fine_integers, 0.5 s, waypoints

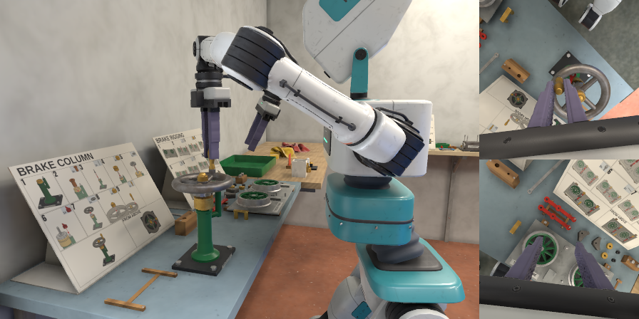R 388 -271 1059, 42 -4 -91, 30 -94 18, 60. L 440 86 1082, -1 0 -100, -68 73 1, 18. Camera 226 902 1219, 17 -97 -18, -99 -17 -1
38830,-27094,105930,29181,5081,6371,6039,43992,8618,108215,11500,-29184,-78,1799

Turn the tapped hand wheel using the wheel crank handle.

38853,-27099,105919,29183,5082,6368,6039,44133,8634,108934,11412,-29327,0,3299
